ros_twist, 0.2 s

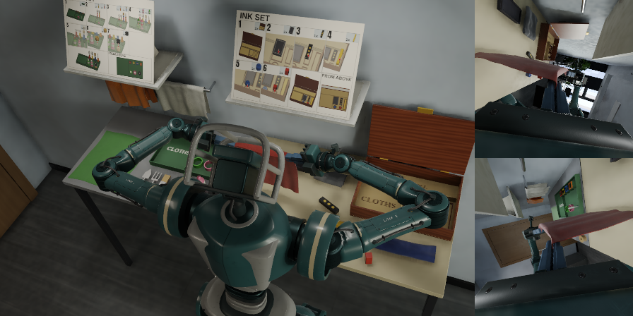R 406 3 276, 13 94 -30, 0 -30 -95, 2. L 407 225 276, 14 -94 -30, -1 -30 95, 2. Base. Camera -568 -419 1512, 56 36 -75, 39 -91 -15

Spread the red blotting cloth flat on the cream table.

right_twist: {linear: {x: 0.000, y: 0.000, z: 0.000}, angular: {x: 0.00, y: 0.00, z: 0.00}}
right_gripper: {position: 0.000}
left_twist: {linear: {x: 0.000, y: 0.000, z: 0.000}, angular: {x: 0.00, y: 0.00, z: 0.00}}
left_gripper: {position: 0.000}
cmd_vel: {linear: {x: 0.000, y: 0.000}, angular: {z: 0.00}}
